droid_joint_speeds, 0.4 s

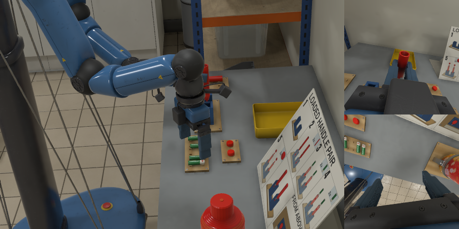R joints 29 17 97 0 -113 123, 475 -431 225, 1 0 -100, 47 -88 1, 94. L joints -48 -5 83 -88 -47 97, 506 -14 184, 99 0 -17, 0 -100 0, 20. Torso joints 785. Base. Camera 509 -1600 1075, -6 84 -54, 100 2 -8

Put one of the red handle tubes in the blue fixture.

[0.00, 0.00, 0.00, 0.00, 0.00, 0.00, 0.00, 0.00, 0.09, -0.39, -0.27, -0.01, 0.41, 1.00, 0.000, 0.000, 0.000, 0.000]
